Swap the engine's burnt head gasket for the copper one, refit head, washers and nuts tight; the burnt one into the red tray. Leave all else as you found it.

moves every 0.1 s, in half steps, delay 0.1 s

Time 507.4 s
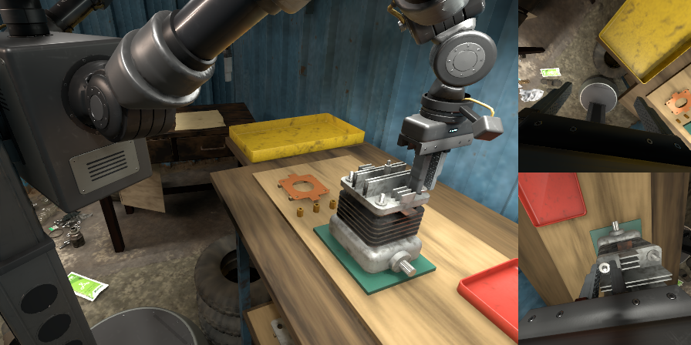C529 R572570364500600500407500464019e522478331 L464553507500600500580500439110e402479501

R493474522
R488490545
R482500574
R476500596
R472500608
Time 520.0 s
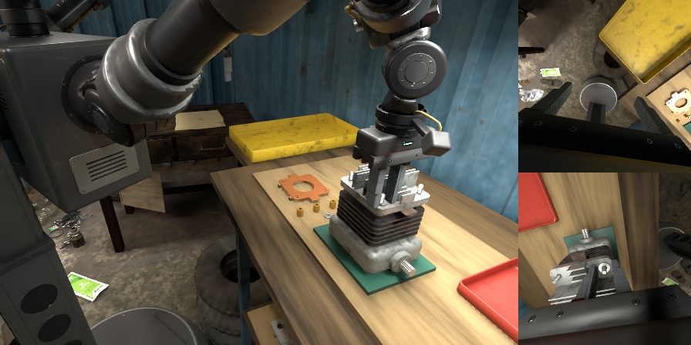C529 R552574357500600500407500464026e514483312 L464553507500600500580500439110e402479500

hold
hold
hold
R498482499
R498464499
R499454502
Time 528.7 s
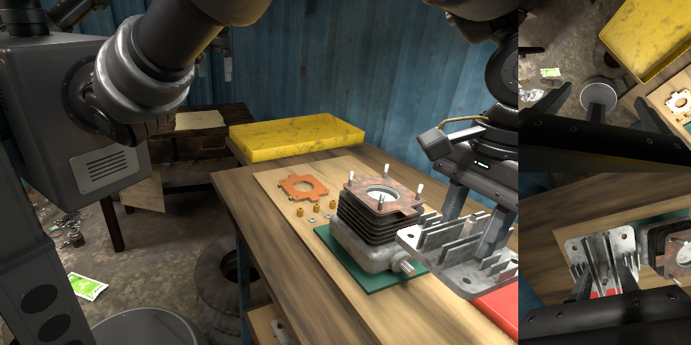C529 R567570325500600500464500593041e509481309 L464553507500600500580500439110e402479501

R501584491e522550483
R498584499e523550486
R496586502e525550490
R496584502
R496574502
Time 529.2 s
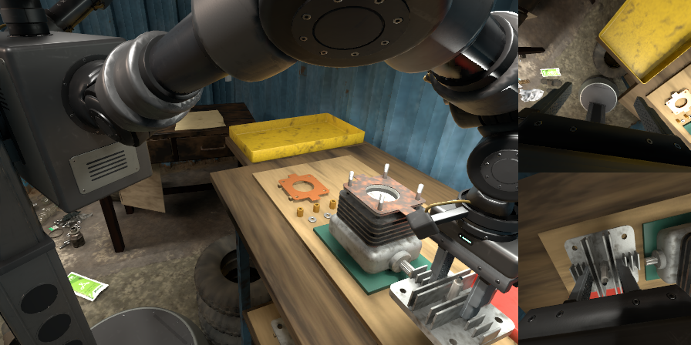C529 R568594322500600500464500593041e514494304 L464553507500600500580500439110e402479501

R499562502
R499540502
R497526501500500500510
R497510501500500500505
hold
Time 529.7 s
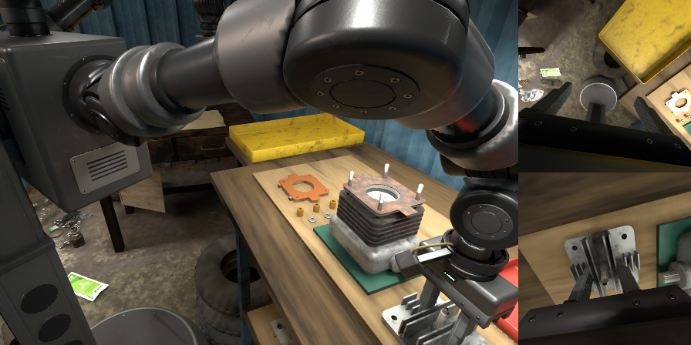C529 R568607322500600500464500593048e519503303 L464553507500600500580500439110e402479501

hold
hold
hold
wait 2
R498480499
R498456499
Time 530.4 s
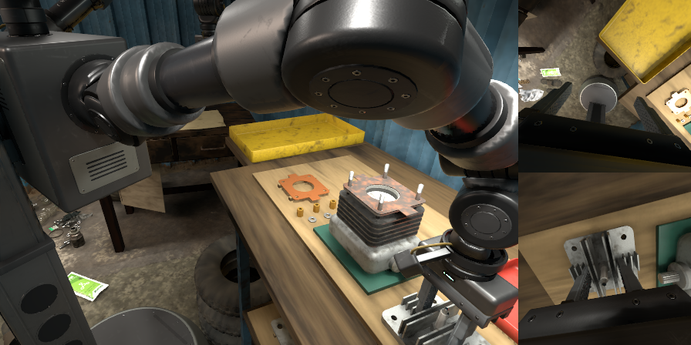C529 R568607323500600500464500593046e519503304 L464553507500600500580500439110e402479501

R500426500500506500500
R499406502500516500497
R499394502500530500500
R498396503500544500500
R495402518500556500500
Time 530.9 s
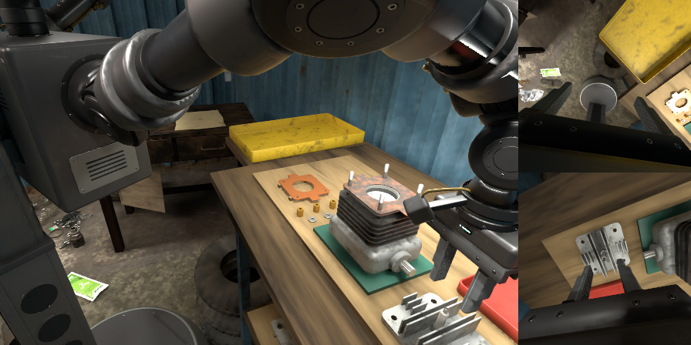C529 R568585323500600500479500598043e513493304 L464553507500600500580500439110e402479501

R490412541500564500500
R483434567499566502500e493458529
R477456588499566502500e501460536
R473476599501562503497e512478534
R472488603502558501500e519494526
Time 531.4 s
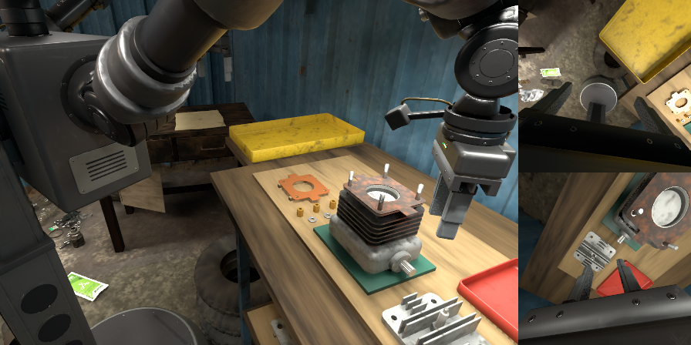C529 R564568338500600499534501594043e510482309 L464553507500600500580500439110e402479501

R474498604502554501500e521488537
R475502603502552501500e523486546
R472502603502552501500
R471500605500552500500
R475500603501552498500
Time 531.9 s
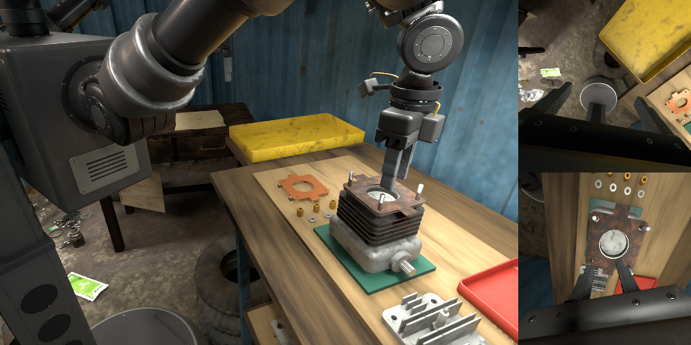C529 R557567364500600499574501567040e516479320 L464553507500600500580500439110e402479500

R475500598503550499500
R479500581502542501500
R485500561502530501500
R493500533502516501500
hold
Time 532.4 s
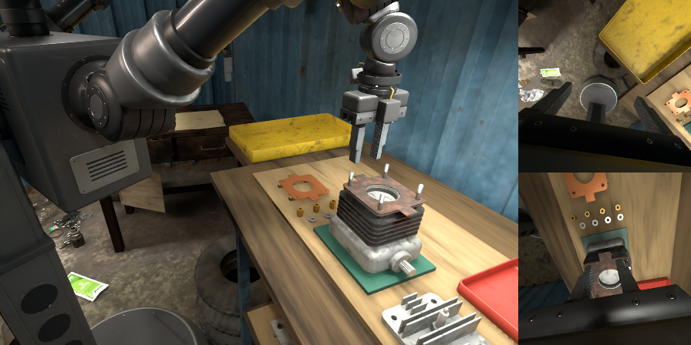C529 R553567385500600499593500537040e522477333 L464553507500600500580500439110e402479500

hold
hold
hold
R500516500
R501532498501500498500
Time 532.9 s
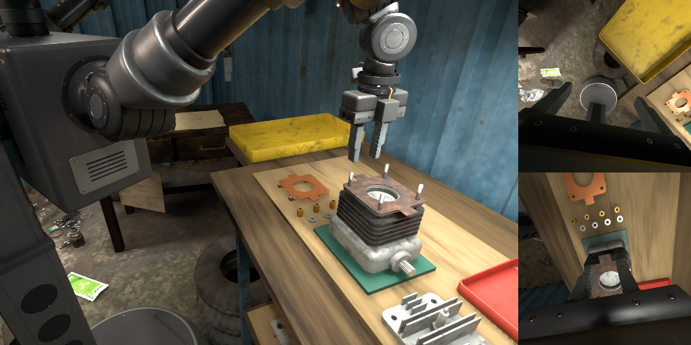C529 R553567385500600500593500536040e523477334 L464553507500600500580500439110e402479500

R501542498
R501542498
R501536498
R500526500
R497514501
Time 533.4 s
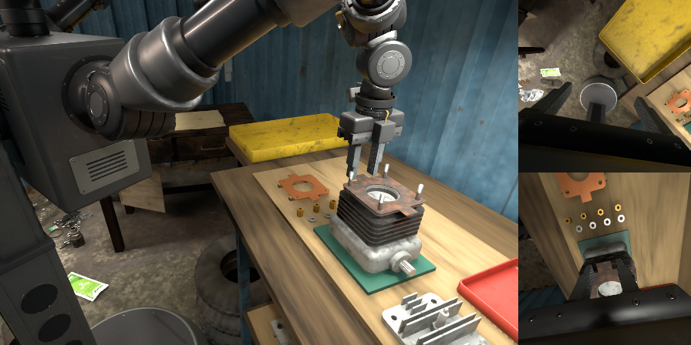C529 R553577385500600500593500536040e526482333 L464553507500600500580500439110e402479500

R497508501500500500460
hold
hold
hold
hold
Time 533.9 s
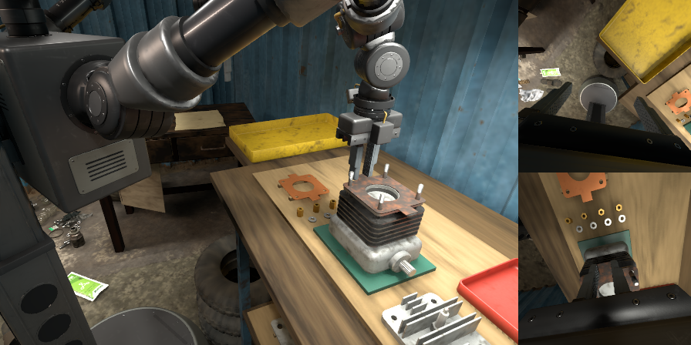C529 R552577385500600500593500536016e527483334 L464553507500600500579500439110e402479501

hold
hold
hold
hold
R506500499
R504492500500500500540
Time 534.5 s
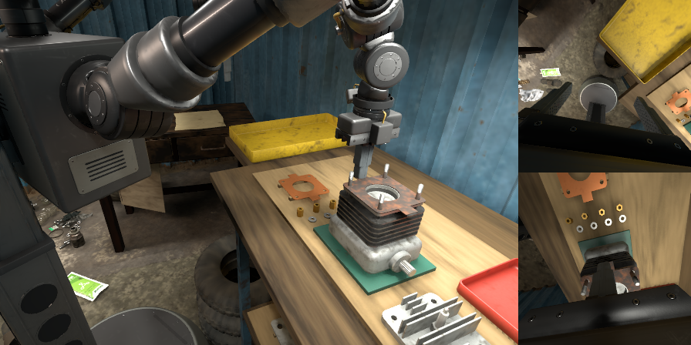C529 R552577385500600500593500536000e527483334 L464553507500600500580500439110e402479500

R503486502
R500482504
hold
R496494502
hold
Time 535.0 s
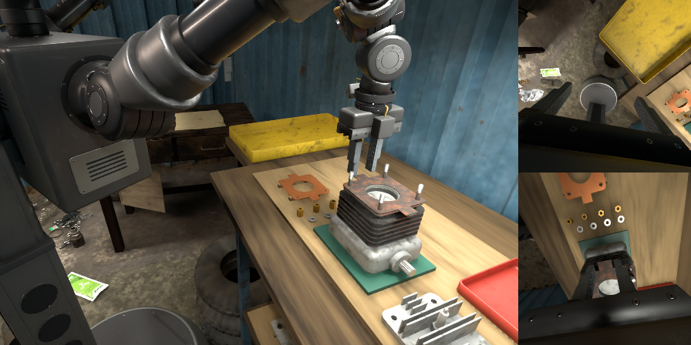C529 R553574386500600500593500536040e526481334 L464553507500600500580500439110e402479500

hold
hold
hold
R500506500
R501514498
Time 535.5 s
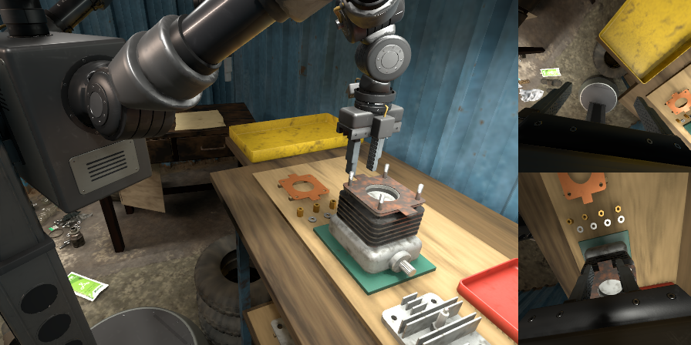C529 R553574386500600500593500536040e526481334 L464553507500600500580500439110e402479500

R503520499
R500518500
R500510500
hold
hold
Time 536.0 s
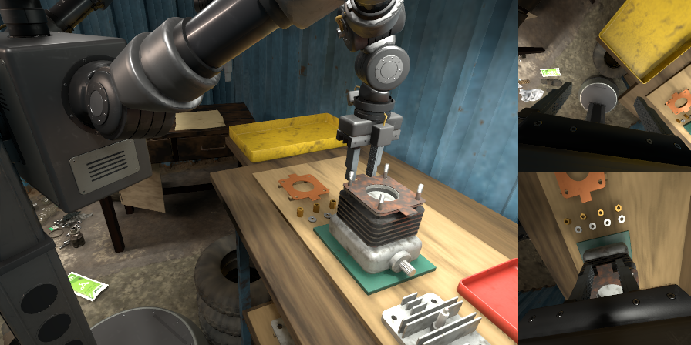C529 R553578385500600500593500536040e527483334 L464553507500600500580500439110e402479500

R500500500500500500460
R500500500
hold
hold
hold
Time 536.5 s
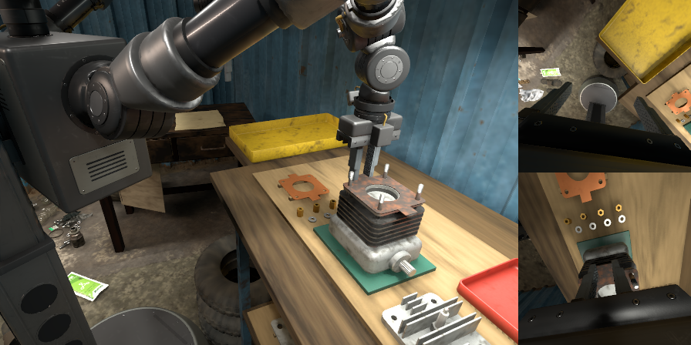C529 R553578385500600500593500536026e527483334 L464553507500600500580500439110e402479500

hold
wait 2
R500486500
R500472500
R500464500
R499462502501500498500
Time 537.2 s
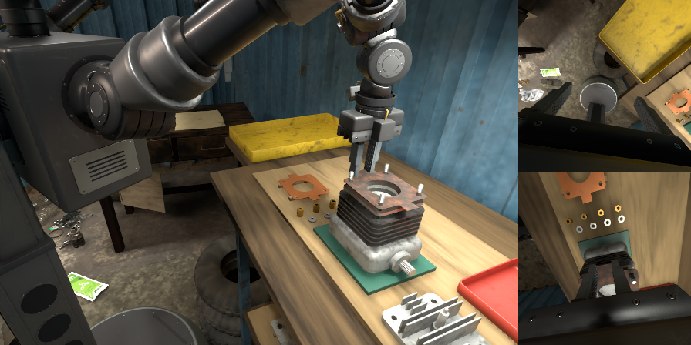C529 R553575385500600500593500536025e526482334 L464553507500600500580500439110e402479500

R499462502
R502468497
R517480487
R536492473
R561498456
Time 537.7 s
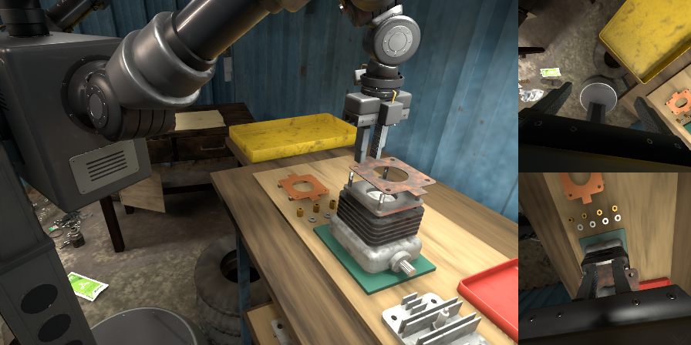C529 R555567384500600501593500536025e523478333 L464553507500600500580500439110e402479500

R580500442
R590500434
R592500433
R591498435
R590500437
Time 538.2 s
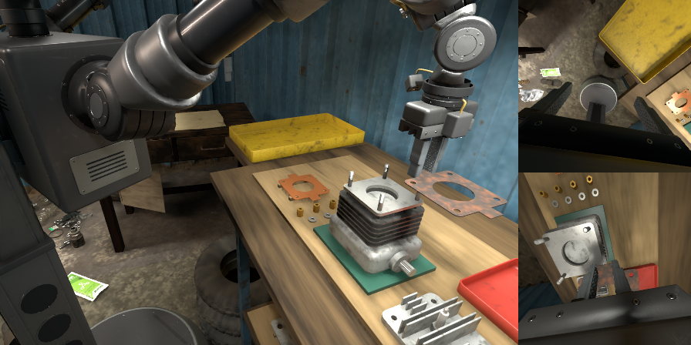C529 R576567368499600501593500536025e525481333 L464553507500600500580500439110e401479501

R591506435498502499500
R591514435
R587532437
R580550442
R566572452
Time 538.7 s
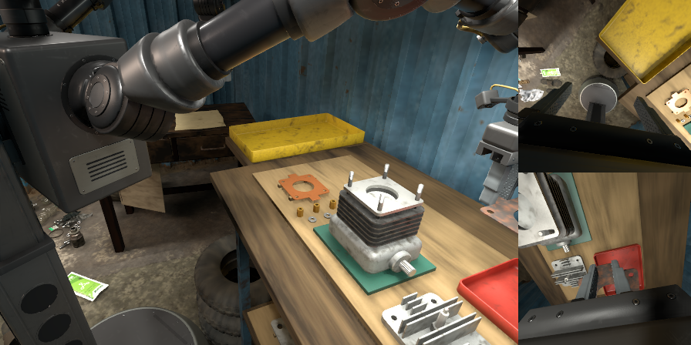C529 R599572352499600501594500535025e533488343 L464553507500600500580500439110e401479501

R550588463
R532602475
R519604486
R509590494
R503564499
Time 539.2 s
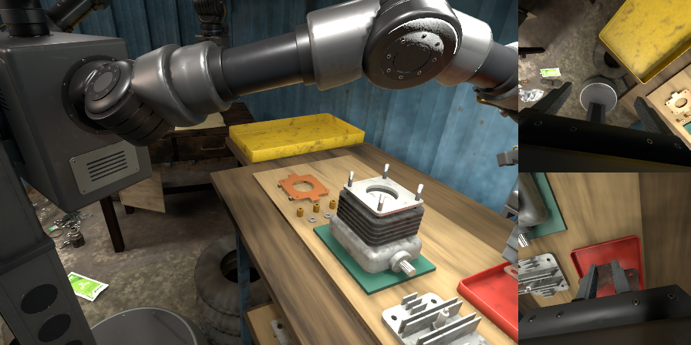C529 R609595345499600501593500536025e542507347 L464553507500600500580500439110e401479501

R499534502
hold
hold
hold
hold
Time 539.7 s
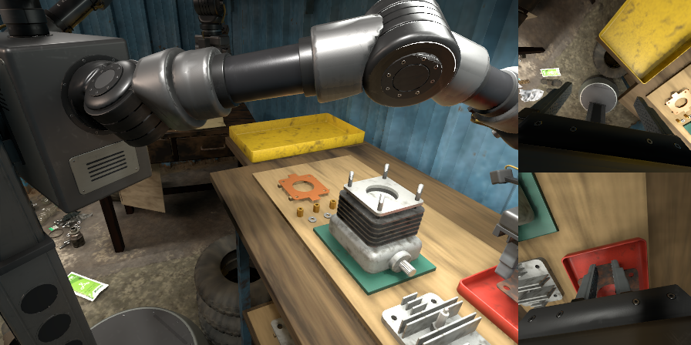C529 R609602345500600501594500535025e544512347 L464553507500600500580500439110e402479500

hold
hold
R499500502
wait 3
R501512498
R502526494498498499500
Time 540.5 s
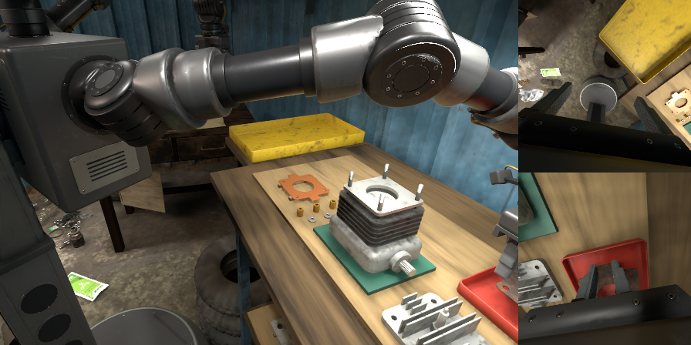C529 R609602345500600501594500535025e544513347 L464553507500600500580500439110e402479500

R501536491
R502536494
R501526498
R500518500500500500510
R499508502500500500508
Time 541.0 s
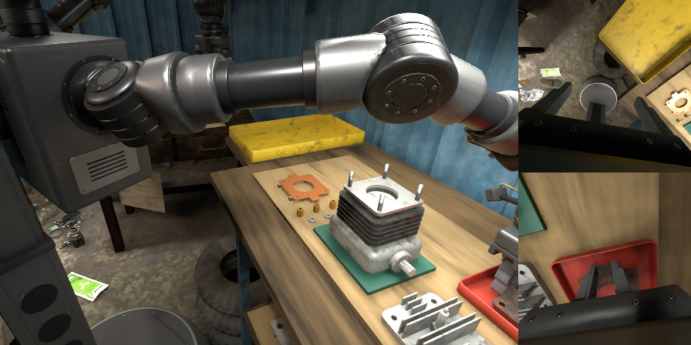C529 R609610343500600500593500536025e545518347 L464553507500600500580500439110e402479500

hold
hold
hold
hold
R500476500
R500450500500496500500
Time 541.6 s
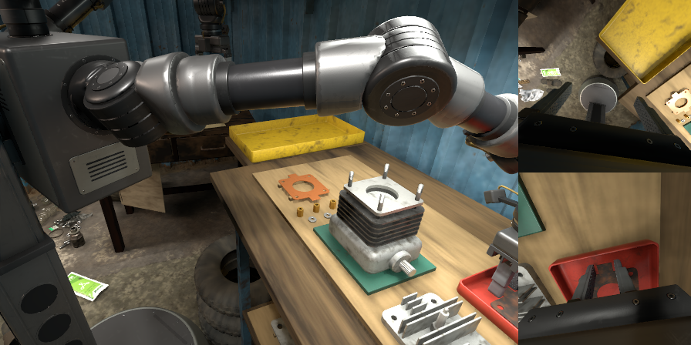C529 R609611343500600500593500536033e545519347 L464553507500600500580500439110e402479500

R499420502500484500500
R497402501500470500504
R497390501500454500500
R496390502500444500506
R487394513498434499500
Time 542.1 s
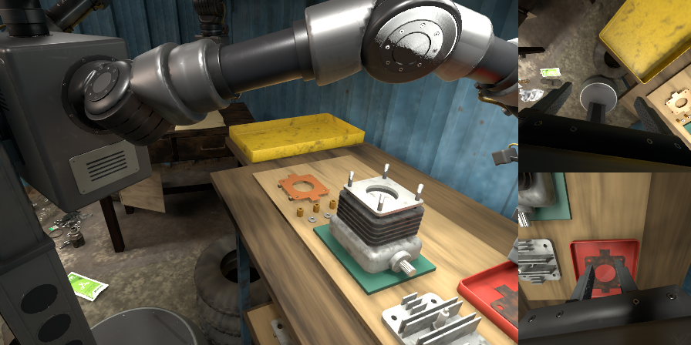C529 R609588344500600501581499558039e542506347 L464553507500600500580500439110e402479500

R471402527497426501500
R449422546499424502500
R434442562499424502500
R425466573500428500500
R421484575500434500500
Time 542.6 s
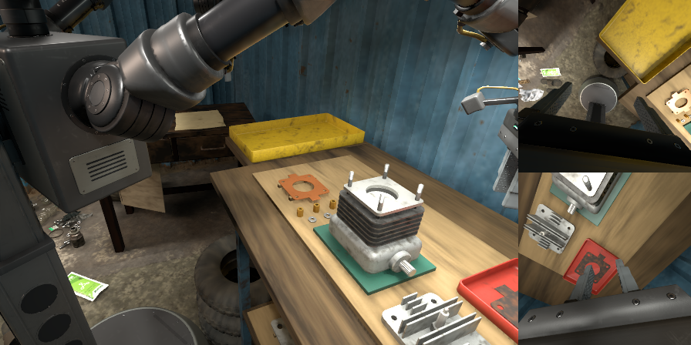C529 R598568355500600500528500596039e532483350 L464553507500600500580500439110e402479500

R420496577500438500500
R419500579501440503500e469462497
R419500579501442503500e480478487
R419500579502440501500e488492478
R419500579500440500500e494500480
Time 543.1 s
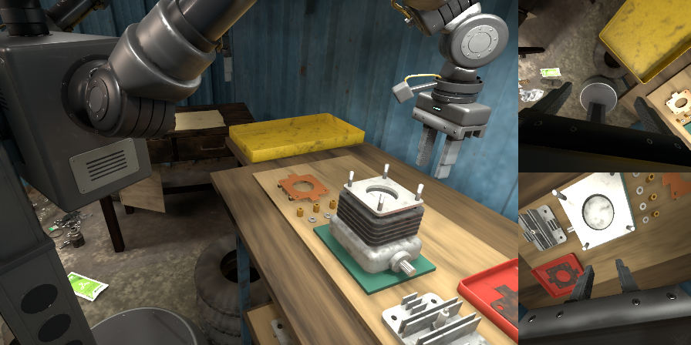C529 R578567375500600500474500597039e522471349 L464553507500600500580500439110e402479501

R419500579500440500500e502508485
R420498577499442502500e509510494
R419500579501440503500e506504509
R419504579501438503500e508504521
R419512579502436501500e515510529
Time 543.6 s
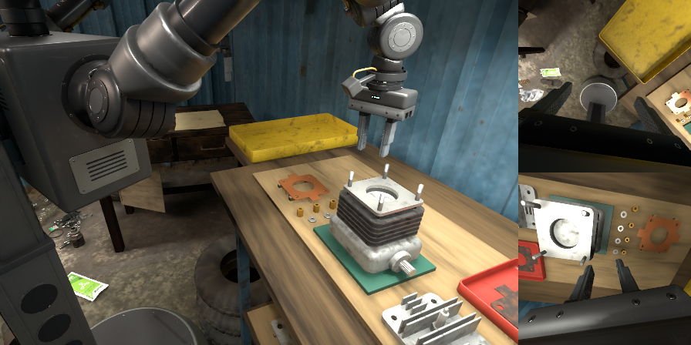C529 R557567395500600500428500569039e522471347 L464553507500600500580500439110e402479500

R425528573500430500500e521518537
R432548566500424500500e530528545
R444574554501420503500e537542550
R460592541501422503500e538544552
R476604523502428501500
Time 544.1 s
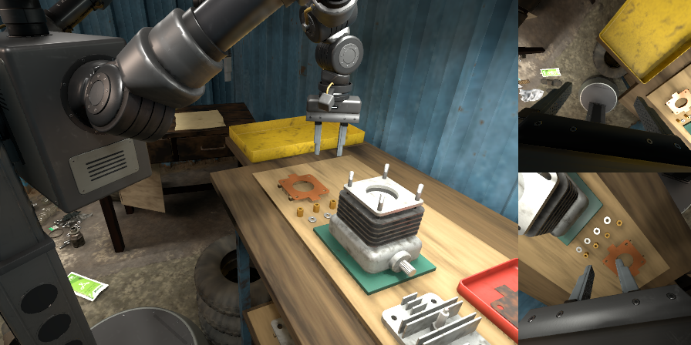C529 R540579412500600499400500510039e528477357 L464553507500600500580500439110e402479500

R488604511502436501500
R496586502502452501500
R500564500502466501500
R501534498500482500500
hold
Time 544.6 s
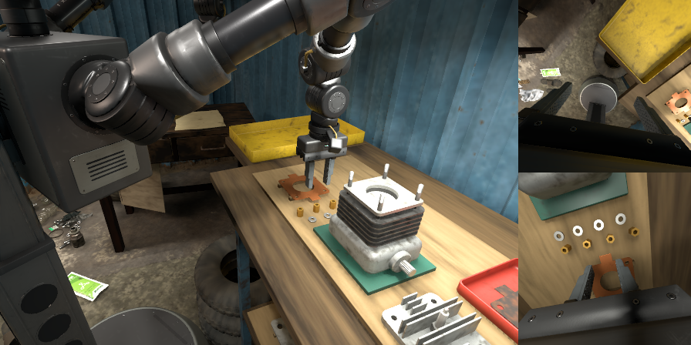C529 R538601414500600500406500465039e536488368 L464553507500600500579500439110e402479501

R500500500
hold
hold
R498514499
R498526499
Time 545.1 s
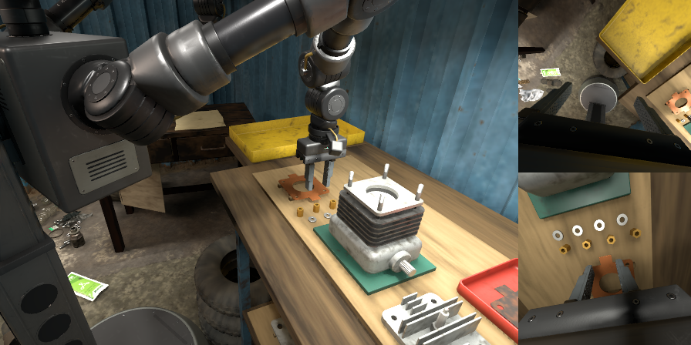C529 R538601414500600500407500464039e536489369 L464553507500600500580500439110e402479501

R498534499502500501500
R498534499
R498530499
R498522499
R500512500
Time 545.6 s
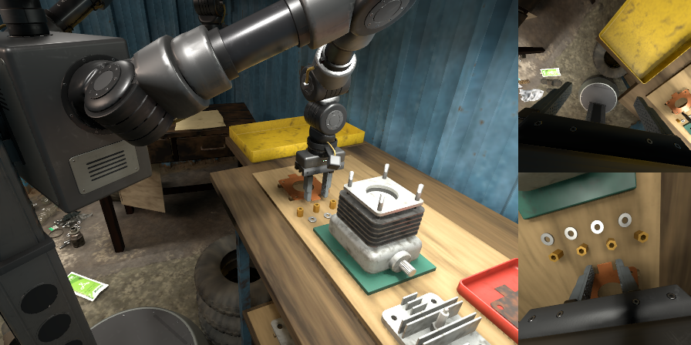C529 R538610414500600500407500464039e539494371 L464553507500600500580500439110e402479501

hold
hold
R498500499500500500461
hold
hold
hold
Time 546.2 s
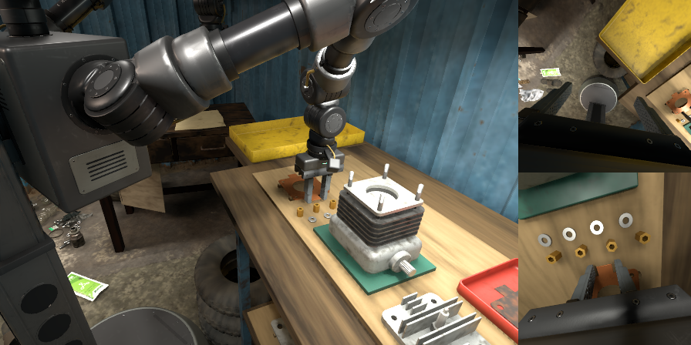C529 R537611414500600500407500464028e539495372 L464553507500600500580500439110e402479501

hold
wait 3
R500478500
R500454500
R499424502
R498402499
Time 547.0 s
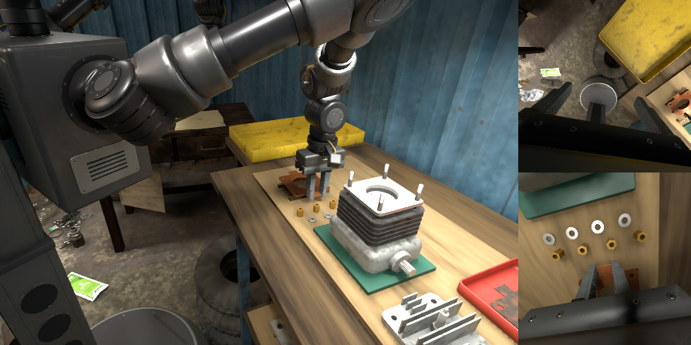C529 R538606414500600500407500464025e538492370 L464553507500600500580500439110e402479501

R498390499
R502390494e464444456
R509396482
R517404466
R528422442
